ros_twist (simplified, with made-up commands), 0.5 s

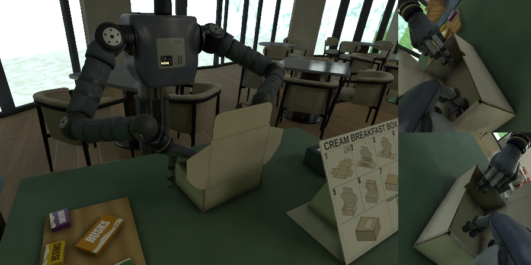R 490 -137 839, 24 5 -97, 1 100 5, 90, tips 15 -6 125, 24 99 126, 7 99 126, -10 40 69, -22 39 60. L 482 95 839, 25 -3 -97, -7 100 -5, 27, tips 15 -26 125, 24 -67 125, 7 -68 125, -10 -40 71, -22 -39 60. Base. Camera 1042 -454 1311, -75 49 -44, 53 85 3

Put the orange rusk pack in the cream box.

right_twist: {linear: {x: 0.010, y: -0.084, z: 0.114}, angular: {x: -0.02, y: 0.08, z: -0.36}}
right_gripper: {position: 0.090}
right_thumb: {thumb_x: 0.000, thumb_y: 0.000, thumb_z: 0.000}
right_index: {index_x: 0.000, index_y: 0.000, index_z: 0.000}
right_middle: {middle_x: 0.000, middle_y: 0.000, middle_z: 0.000}
right_ring: {ring_x: 0.000, ring_y: 0.000, ring_z: -0.007}
right_little: {little_x: 0.000, little_y: 0.000, little_z: 0.000}
left_twist: {linear: {x: -0.027, y: 0.029, z: 0.101}, angular: {x: -0.24, y: 0.02, z: 0.15}}
left_gripper: {position: 0.027}
left_thumb: {thumb_x: 0.000, thumb_y: 0.000, thumb_z: 0.000}
left_index: {index_x: 0.000, index_y: 0.000, index_z: 0.000}
left_middle: {middle_x: 0.000, middle_y: 0.000, middle_z: 0.000}
left_ring: {ring_x: 0.000, ring_y: -0.001, ring_z: -0.008}
left_little: {little_x: 0.000, little_y: 0.000, little_z: 0.000}
cmd_vel: {linear: {x: 0.000, y: 0.000}, angular: {z: 0.000}}
